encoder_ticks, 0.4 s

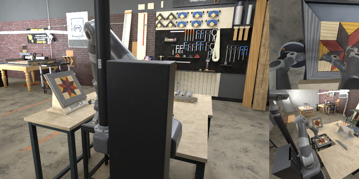R joints -88 41 -35 113 26 41 20, 327 429 41, 4 1 -100, 100 -2 4, 49, tips 0 -38 159, 30 103 172, 0 34 160, -30 103 172. Torso joints 800. Base. Camera -599 -188 543, 90 38 -24, 39 -92 1
1043,2512,1644,3335,2343,2519,2277,49,0,-38,159,30,103,172,0,34,160,-30,103,172,800,0,0,2048

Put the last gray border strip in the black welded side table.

1088,2530,1558,3323,2388,2601,2393,49,0,-37,159,30,119,161,0,34,160,-30,122,159,799,0,0,2048
